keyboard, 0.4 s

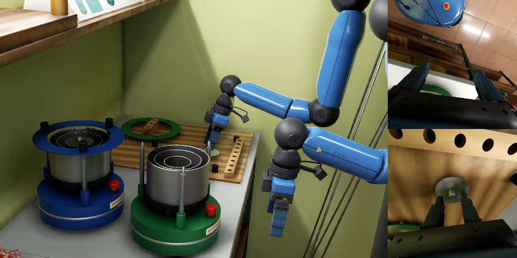R 88 669 1595, -27 96 -3, 9 0 -100, 36. L 226 619 1022, -6 100 0, -8 0 -100, 94. Base. Camera 719, 2 36 93, 100 -5 0

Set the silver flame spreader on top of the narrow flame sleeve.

R> f10
